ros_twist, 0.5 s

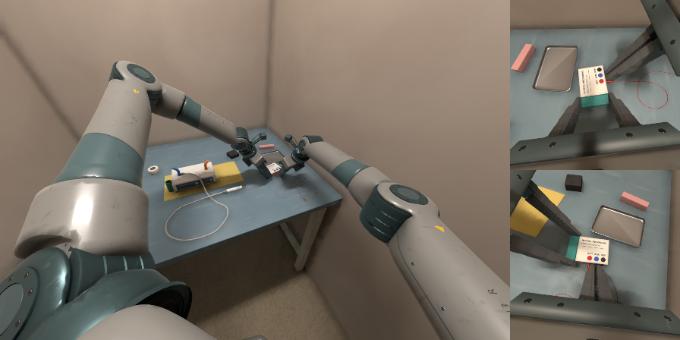R 744 312 21, 20 48 -85, 92 -38 0, 4. L 705 381 24, 48 -18 -86, -37 -93 -1, 65. Camera 128 52 551, 65 44 -61, 56 -83 0

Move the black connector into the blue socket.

right_twist: {linear: {x: -0.004, y: -0.006, z: 0.000}, angular: {x: 0.00, y: 0.00, z: 0.00}}
right_gripper: {position: 0.004}
left_twist: {linear: {x: 0.000, y: 0.000, z: 0.000}, angular: {x: 0.00, y: 0.00, z: 0.00}}
left_gripper: {position: 0.059}
